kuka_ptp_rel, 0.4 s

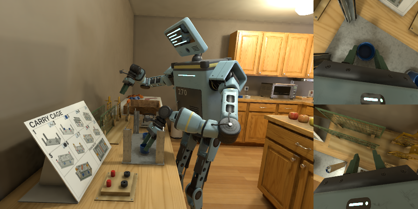R joints 60 69 -33 128 -113 94 46, 433 -355 1123, 50 -1 -87, 0 -100 1, 40. L joints 47 35 -56 111 -153 79 46, 483 148 895, 52 -11 -85, -22 -98 0, 48. Torso joints 507. Base. Camera 872 890 1270, -51 -84 -17, -86 51 5

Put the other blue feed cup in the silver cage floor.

L: PTP_REL {A1 -0.64, A2 -0.16, A3 -0.27, A4 -0.83, A5 -0.80, A6 -1.37, A7 0.01}
L: GRIP(42.5)
